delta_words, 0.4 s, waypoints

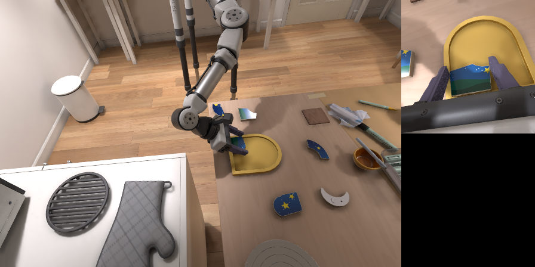R 85 573 405, 77 64 3, 5 -1 -100, 68. Base. Camera 603, -7 78 62, 100 9 0

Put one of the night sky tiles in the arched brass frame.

R left 1 down 4 away 2 tipleft 1 open 15
